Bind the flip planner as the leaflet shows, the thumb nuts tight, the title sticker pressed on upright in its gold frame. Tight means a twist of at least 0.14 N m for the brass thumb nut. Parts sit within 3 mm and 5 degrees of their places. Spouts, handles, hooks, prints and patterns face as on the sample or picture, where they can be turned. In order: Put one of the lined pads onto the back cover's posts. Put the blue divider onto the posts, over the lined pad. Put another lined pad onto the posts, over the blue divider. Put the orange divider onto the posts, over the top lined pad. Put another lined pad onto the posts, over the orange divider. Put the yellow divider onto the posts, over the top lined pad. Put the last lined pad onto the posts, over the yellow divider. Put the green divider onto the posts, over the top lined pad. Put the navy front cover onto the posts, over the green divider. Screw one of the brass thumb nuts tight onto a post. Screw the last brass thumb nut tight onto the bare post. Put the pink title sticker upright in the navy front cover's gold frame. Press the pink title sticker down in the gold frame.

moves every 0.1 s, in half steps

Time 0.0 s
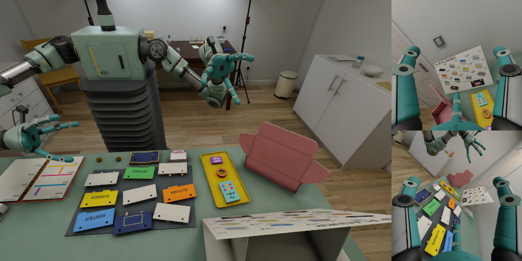C540 R397594356596507525526476407142t500418647i571541647m429541647e297582397 L526557375519507402402493481142t500582647i571459647m429459647e528617458

R498498502 L498496502
B501503501
B502511502
B503523504
L508502502 B505534507
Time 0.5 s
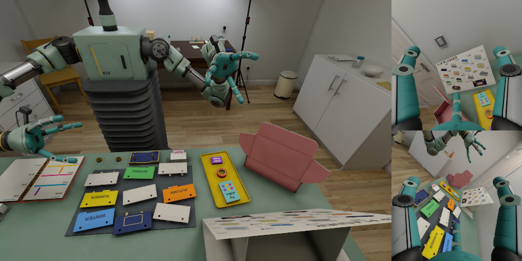C540 R402594355596506526527476407142t500418647i571541647m429541647e302582396 L530556375520507402402493480142t500582647i571459647m429459647e532617458

R514496504 B507544509
B509553511
B509559511
B510563512
B510565513
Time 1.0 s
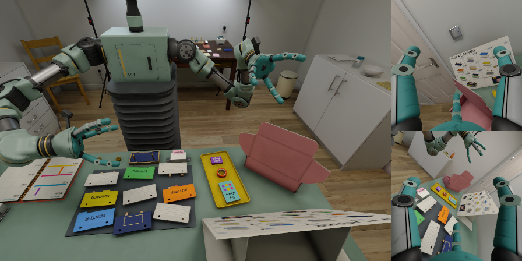C540 R438594352595507530531476408142t500418647i571541647m429541647e333582389 L566557377524507403403493476142t500582647i571459647m429459647e561617459

B510565514
B509562513
B508558511
B508551510
B507543509
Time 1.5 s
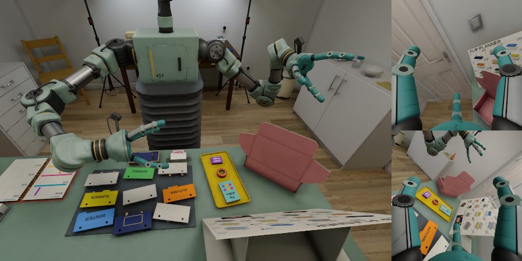C540 R475594350594507534535476409142t500418647i571541647m429541647e368582382 L601558381528507404404492472142t500582647i571459647m429459647e593617462

B505533507
B503522504
B502510502
hold
hold
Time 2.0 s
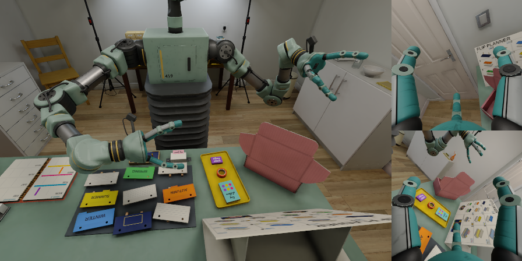C540 R483594350593507535536476410142t500418647i571541647m429541647e380582380 L609557382529507404405493471142t500582647i571459647m429459647e604617464

hold
hold
hold
hold
hold
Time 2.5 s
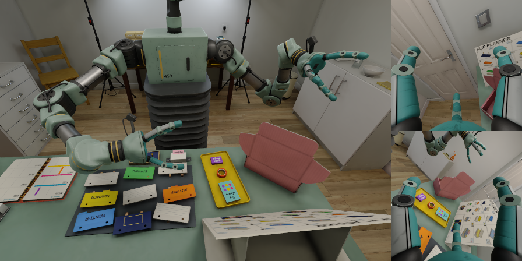C540 R484594350593507535536476410142t500418647i571541647m429541647e380582380 L610558382529507404405492471142t500582647i571459647m429459647e603617464

hold
R498490492496506496500
R502482478494516490500
R506470450488532484500
R504462424484546480500
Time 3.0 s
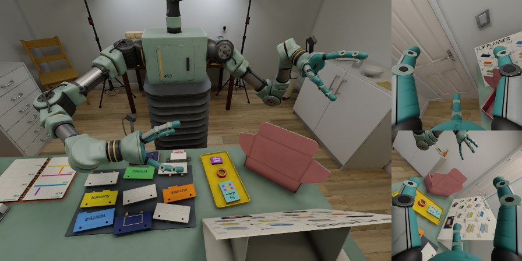C540 R485591343597502523522469408142t500418647i571541647m429541647e379583381 L609557382529507404405493471142t500582647i571459647m429459647e603617464

R494456404480558480500
R482462392482564486500
R466476386486570494500
R454490384490572502500
R442506392494572510500
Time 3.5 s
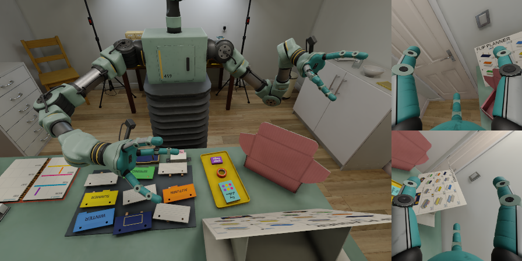C540 R479585316596496472473458414142t500418647i571541647m429541647e375587384 L609557382529507404405493471142t500582647i571459647m429459647e603617464

R432520402500568518500
R422542416506562528500
R412558428512558536500
R408568448516552540500e482398496
R408568466520544544500e492392494
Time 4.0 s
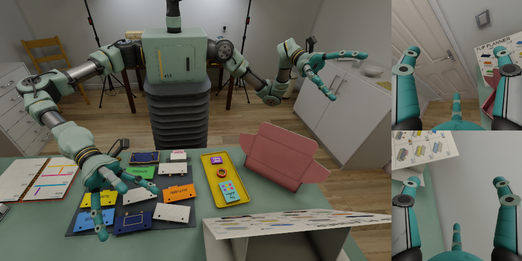C540 R460597298572520433448453429142t500418647i571541647m429541647e368572385 L609557382529507405405493471142t500582647i571459647m429459647e603617464

R410566488526534548500
R410562506530528550500
R412560526532520550500e524370498
R412558540536514552500e536376500
R426546546534508544500e542392500
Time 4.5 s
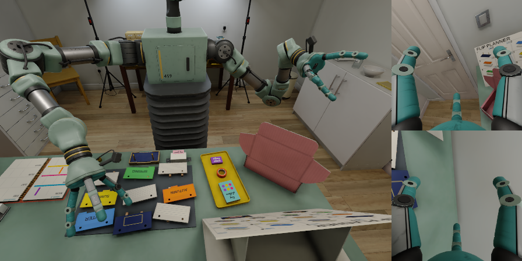C540 R439613301544559432454450426142t500418647i571541647m429541647e370545386 L609558382529507405405493471142t500582647i571459647m429459647e603617464

R442532546528504536500e540412500
R454526544524500528500e524448502
R454532552526496530500e510472504
R446544566532492534500e496492506
R440554582538486538500e482510508
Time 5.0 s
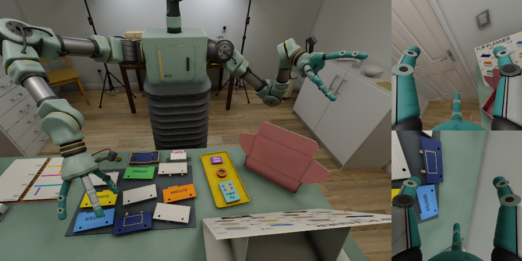C540 R427622313526581448468457416142t500418647i571541647m429541647e373534388 L609557382529507404405493471142t500582647i571459647m429459647e603617464

R438558598544482538500e466534512
R438554608548476538500e456552514
R438546614548470536500e454562516
R440540612546466532500e460556516
R448538598540468526500e472554510
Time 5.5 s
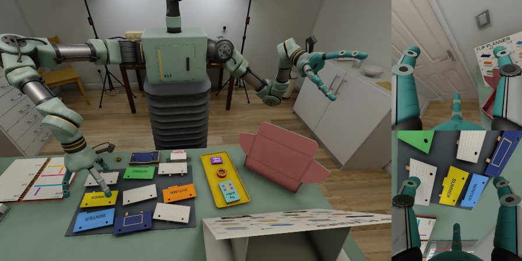C540 R412634339508598484497485401142t500418647i571541647m429541647e363543392 L609557382529507404405493471142t500582647i571459647m429459647e603617464

R460538578534474520500e482552504
R472536556524480514500e488550500
R482532536516486508500e494540498
R490518518e498524498
Re502512496
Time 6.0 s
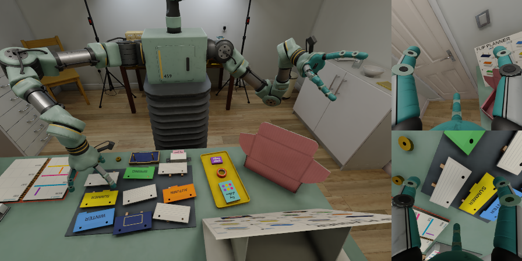C540 R407641349501600500511500401142t500418647i571541647m429541647e360553393 L609557381529507404405493471142t500582647i571459647m429459647e603617464

hold
hold
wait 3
R500496502
R500494504
hold
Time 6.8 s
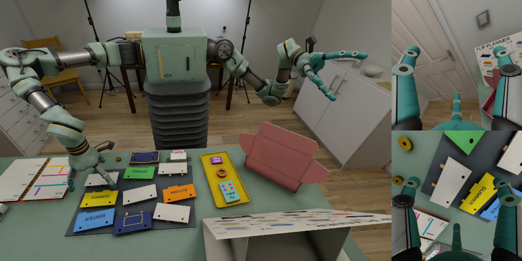C540 R407641349501600500510500401142t500418647i571541647m429541647e359553393 L609557382529507404405493471142t500582647i571459647m429459647e603617464

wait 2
Rt500503500i497498500m503498500
Rt500501499i493496502m507496502
Rt500502499i478488506m522488506
Rt500504500i478488505m522488505
Rt500506500i478487503m522487503
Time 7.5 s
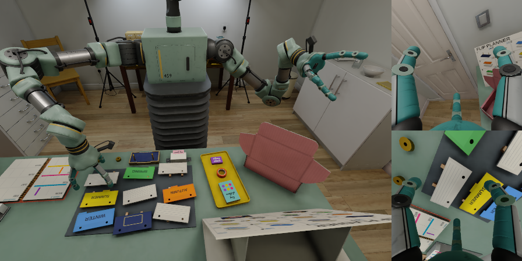C540 R407641349501600500510500401119t500422646i553531652m447531652e359553393 L609557382529507404405493471142t500582647i571459647m429459647e603617464

Rt500507500i483490500m517490500
Rt500507501i486492499m514492499
Rt500510501i489494498m511494498
Rt500508500i492495497m508495497
Ri493496497m507496497
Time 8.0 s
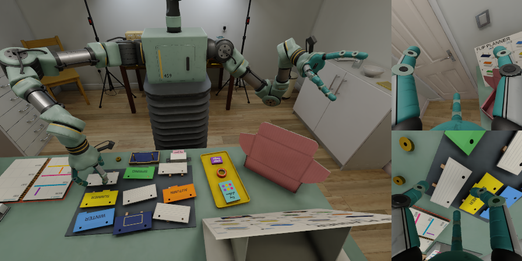C540 R407641349501600500510500401077t500435647i532519650m468519650e359553393 L609557382529507404405493471142t500582647i571459647m429459647e603617464

Ri494496496m506496496
hold
hold
R500512502t500499500
R502526502
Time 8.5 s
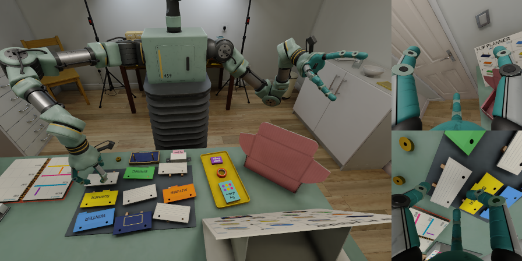C540 R407641349501600500510500401066t500436647i526515646m474515646e359553393 L609557382529507404405493471142t500582647i571459647m429459647e603617464

R502540502
R502542502
R502536502
R502528502
R500516502
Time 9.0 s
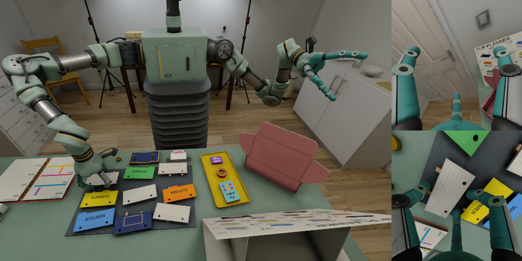C540 R408650349501600500510500401067t500436647i526515646m474515646e361558391 L609557381529507404405493471142t500582647i571459647m429459647e603617464

hold
hold
hold
Rt500510500i495497501m505497501
hold
Ri495497501m505497501
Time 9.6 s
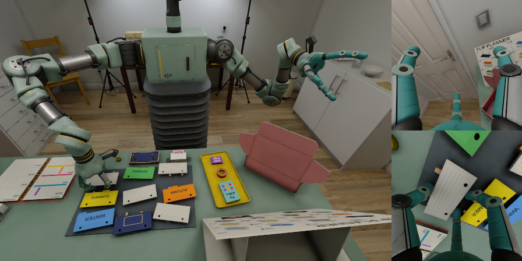C540 R408651349501600500510500401057t500443647i523513647m477513647e361559391 L609557382529507404405493471142t500582647i571459647m429459647e603617464

Rt500504500i494497500m506497500
Rt500506500i494496500m506496500
Rt500508500i493495499m507495499
Rt500509500m505495499
Rt500511499i496496498m504496498
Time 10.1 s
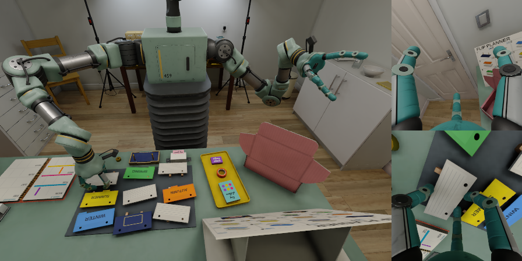C540 R408651349501600500510500401052t500444647i519512649m481512649e361559391 L609557382529507404405493471142t500582647i571459647m429459647e603617464

Rt500512499i498496498m503496498
Rt500512499i498496499m502496499
hold
hold
R500480502
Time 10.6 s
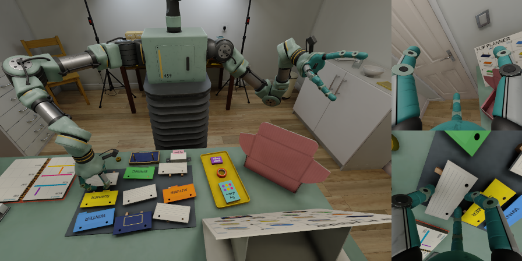C540 R408651349501600500510500401052t500446646i520514649m480514649e361559391 L609557382529507404405493471142t500582647i571459647m429459647e603617464

R500460502
R504434504
R512424512
R534434532
R558456554498502502500
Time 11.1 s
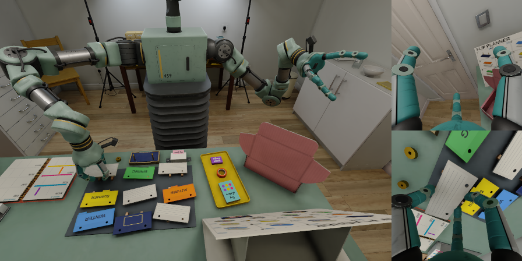C540 R411638352501600500510499401052t500447646i520514649m480514649e360552393 L609557382529507404405493471142t500582647i571459647m429459647e603617464

R580480572498502500500
R590494580496502500500
R592502584496504498500
R592504586
R588504582498504498500
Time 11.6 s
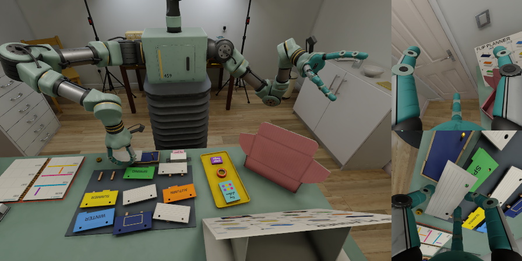C540 R432637370501600496508496400052t500447646i520514649m480514649e368548387 L609557382529507405405493471142t500582647i571459647m429459647e603617464

R582504574
R564508556498502500500
R542510538498502500500
R518508520
R504502510
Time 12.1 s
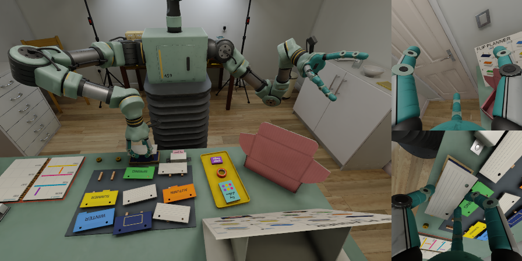C540 R444639380500600495506495400052t500447646i520514649m480514649e381548378 L610558382529507405405493471142t500582647i571459647m429459647e603617464

R498500504500500498500
R498498502
hold
hold
R498502502
R498506502498498500500
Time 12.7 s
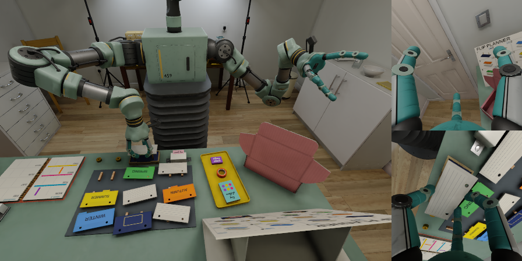C540 R444640380501600495507495400052t500447646i520514649m480514649e381548379 L609557382529507404405493471142t500582647i571459647m429459647e603617464

R496510502
R498510502
R498508502
hold
hold
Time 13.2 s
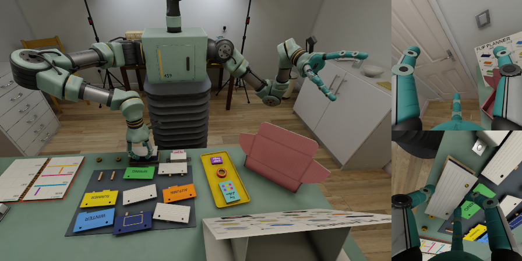C540 R443642380501600494507494400052t500447646i520514649m480514649e381550378 L609557382529507404405493471142t500582647i571459647m429459647e603617464

hold
R498504502
R498512502
R498524502
R498530500498500500500
R498532500
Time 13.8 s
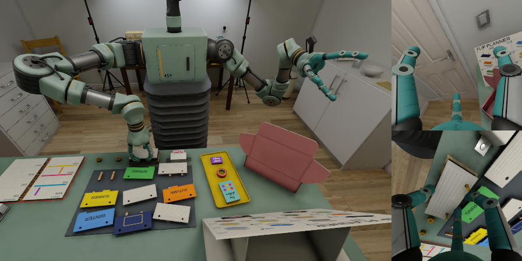C540 R443646380501600494507494400052t500447646i520514649m480514649e381553377 L609557382529507404405493471142t500582647i571459647m429459647e603617464

R498528500
R498518502
hold
Rt500499501
Rt500498501
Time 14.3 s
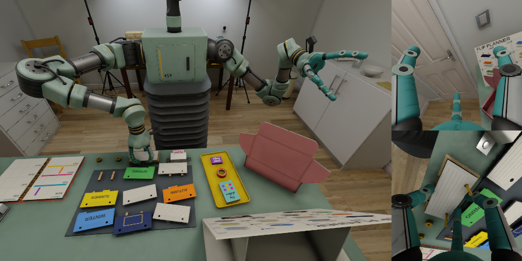C540 R443649379501600493507493401053t500444647i519513649m480513649e382556377 L609557382529507404405493471142t500582647i571459647m429459647e603617464

Rt500499501
Rt500492500i506504500m496503500
Rt500488499i505504500m494505501
Rt500484497i505505499m494506500
Rt500493499i506505500m492506501
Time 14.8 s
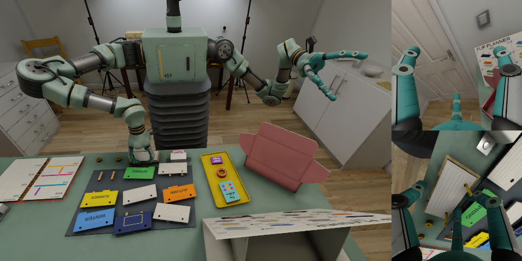C540 R444649380501600493507493400068t500429645i523516648m478516648e382557377 L609557382529507404405493471142t500582647i571459647m429459647e603617464

Rt500501500i505504501m491506502
Rt500506501i502500501m496502502
Rt500505501i499498501m502498500
Rm505496499
Ri497497500
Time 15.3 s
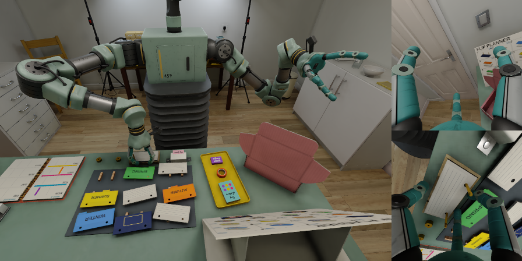C540 R443650380501600494507494400069t500434646i525517649m475517649e382557377 L609557382529507404405493471142t500582647i571459647m429459647e603617464

Ri496496500
Ri496495499
Ri497495499m501499500
Ri500496499
Ri502497499
R498494504t500501500i503498499
R498480502i505499500
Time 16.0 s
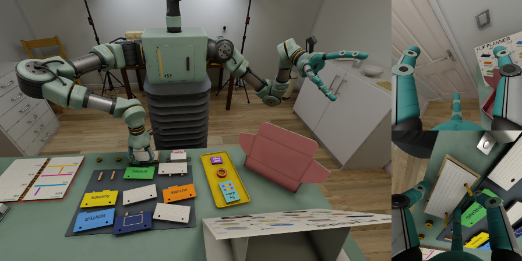C540 R443649380501600494507494400065t500435646i524515648m477515649e382557377 L609557381529507404405493471142t500582647i571459647m429459647e603617464

R498460500i506500500
R496434488i503501501
R490422472500498500500i500501500m499500499
R476438440500496500500t500501500i498501499m498500499
R464468410500494500500i498500498m498500498
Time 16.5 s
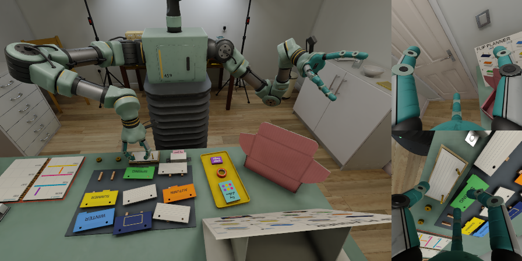C540 R441636373501600494509494401066t500435646i526515648m476515648e378546380 L610557382529507404405493471142t500582647i571459647m429459647e603617464

R454490390500494500500t500501500
R453498382500494500500i500500499m498500499
R453500382500494500500
R453500382500494500500m499500500
R452504384500492500500
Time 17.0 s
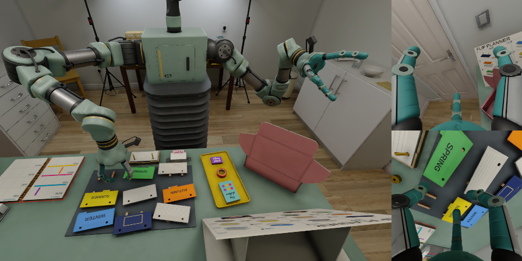C540 R430636345501600495513495401067t500436646i526515647m474515647e374549382 L609557382529507404405493471142t500582647i571459647m429459647e603617464

R454506384502492500500
R454512384504492502500
R456514384504494502500
R456516388504494502500
R460514398502494502500
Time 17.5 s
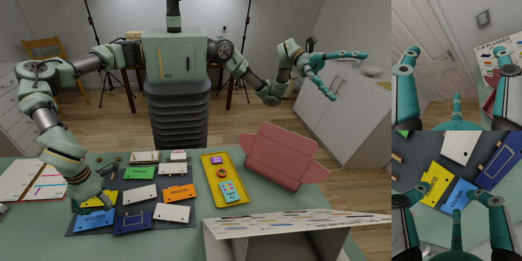C540 R420640319501600499519499402067t500436646i526515647m474515647e382557377 L609557381529507405405493471142t500582647i571459647m429459647e603617464

R468510420502494502500
R478506444
R486502472
R492500490
hold
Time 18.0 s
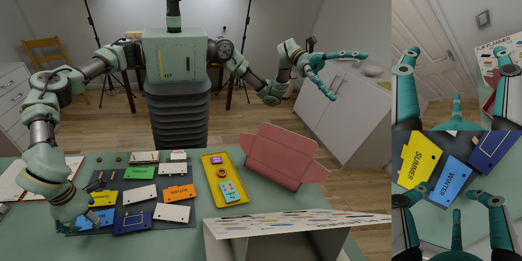C540 R416641309500600500521500402067t500436646i526515647m474515647e391563373 L609557382529507404405493471142t500582647i571459647m429459647e603617464

hold
R498496502500500500500
hold
hold
R504512504t500498500
R506524504
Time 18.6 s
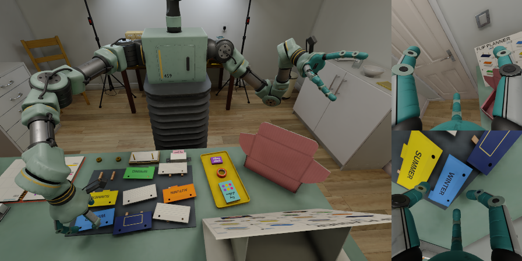C540 R416642309500600500521500402067t500436646i526515647m474515647e391564373 L609557382529507404405493471142t500582647i571459647m429459647e603617464

R506538504
R504540502
R502538502
R502528502
R498514504
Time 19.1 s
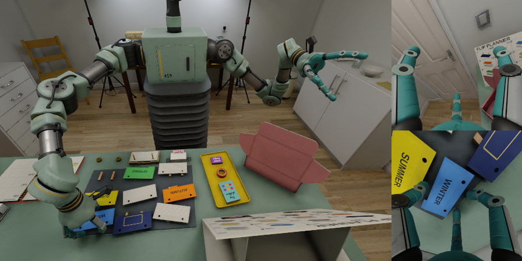C540 R418651309500600500521500402068t500434646i526515647m474515647e394569372 L609557381529507404405493471142t500582647i571459647m429459647e603617464

R498504504
hold
hold
hold
Rt500508501i498499501m502499501
hold
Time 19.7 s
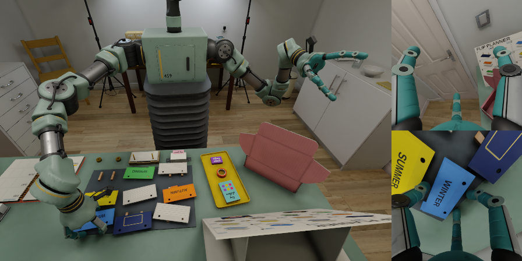C540 R418651309500600500521500402064t500438647i525515647m475515647e394570372 L609557382529507404405493471142t500582647i571459647m429459647e603617464

Rt500507501
Rt500504499i498498500m502499500
Rt500503499i497498500m503498500
Rt500503499
Rt500505500i497498500m503498500
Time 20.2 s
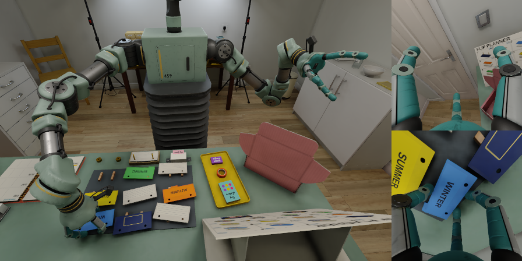C540 R418651309500600500521500402057t500444646i523513648m477513648e394570372 L609557382529507404405493471142t500582647i571459647m429459647e603617464

Rt500507500m503498500
Rt500508500
Rt500508500i498497499
hold
hold
R498478502
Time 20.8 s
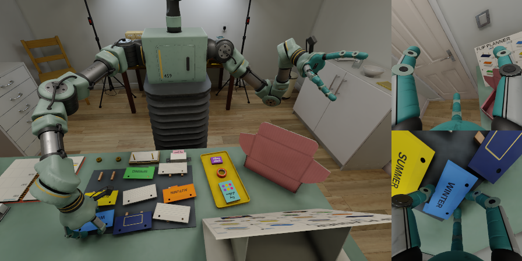C540 R418651309500600500521500402055t500446647i522514648m478515649e394570372 L609557382529507404405493471142t500582647i571459647m429459647e603617464

R498456504
R500430508e488452502
R506418520
R516432550500502500500
R528456584500504500500
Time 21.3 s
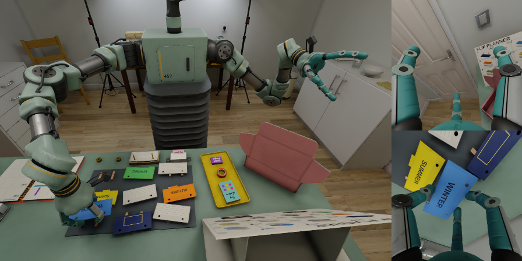C540 R420637314500600500521500402055t500446647i522514648m478515649e389559374 L609557382529507404405493471142t500582647i571459647m429459647e603617464

R536484612500506500500
R541494622498506500500
R543500628498508498500
R545502628500508498500
R543502630500508498500
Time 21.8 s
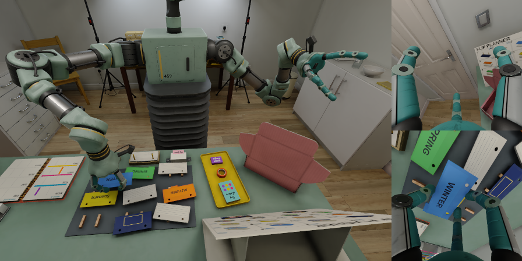C540 R429637342500600498515498401055t500446647i522514648m478515649e377551380 L609557382529507404405493471142t500582647i571459647m429459647e603617464

R543502628500506500500
R543502628500506500500
R543502628500508500500
R541502624500508500500
R540502614500506500500
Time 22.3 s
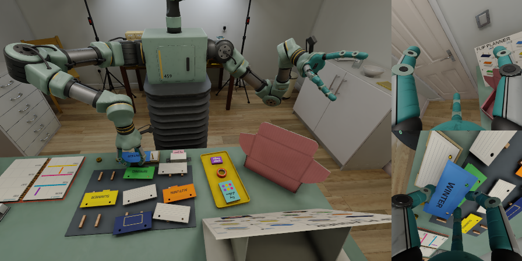C540 R440638370500600496510496401055t500446647i522514648m478515649e377547381 L609557382529507404405493471142t500582647i571459647m429459647e603617464

R530508586
R518512556500504498500
R508512528
hold
R498500504502500500500
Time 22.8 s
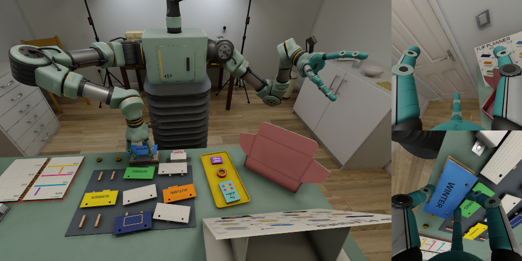C540 R444640380500600496507496400055t500446647i522514648m478515649e382547378 L609557381529507404405493471142t500582647i571459647m429459647e603617464

hold
hold
R498502500
R498508500498502500500
R498512502
